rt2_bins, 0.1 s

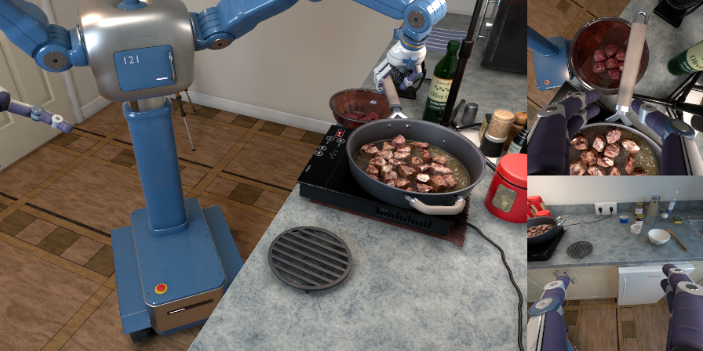R 650 -243 1227, 63 58 -52, 69 -72 3, 126, tips 0 -75 146, 12 74 147, -12 74 147. L 460 616 1107, -35 6 -93, 21 98 -1, 44, tips 0 31 146, 12 -29 147, -12 -29 147. Camera 1363 -79 1634, -75 27 -61, 34 94 0

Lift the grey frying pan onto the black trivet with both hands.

0 128 128 128 128 128 128 0 128 128 128 128 128 128 128 128 128 124 134 128 131 139 120 166 128 128 128 128 128 128 128 128 128
